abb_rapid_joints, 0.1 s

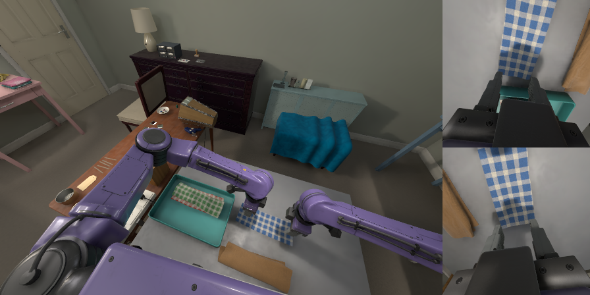R joints 82 68 73 135 -84 -89 16, 340 -211 97, 0 0 -100, 98 -17 0, 48. L joints 87 11 72 103 -72 -86 18, 371 -45 97, 0 0 -100, -98 18 0, 48. Torso joints 775. Base. Camera 126 18 729, 64 15 -75, 23 -97 0
T_ROB_R: MoveAbsJ [81.6,67.6,73.0,134.6,-84.2,-89.0,16.4], vmax, fine, tool0;
T_ROB_R: g_MoveTo 47.8;
T_ROB_L: MoveAbsJ [87.3,11.1,72.2,102.7,-71.5,-86.5,18.1], vmax, fine, tool0;
T_ROB_L: g_MoveTo 47.5;
Set_torso [775.2];
Set_base [0.0,0.0,0.0];

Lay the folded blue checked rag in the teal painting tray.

T_ROB_R: MoveAbsJ [81.2,67.4,72.8,134.3,-84.8,-88.6,16.2], vmax, fine, tool0;
T_ROB_L: MoveAbsJ [86.9,11.0,71.9,102.4,-72.1,-86.1,17.8], vmax, fine, tool0;
Set_base [0.1,0.0,0.0];
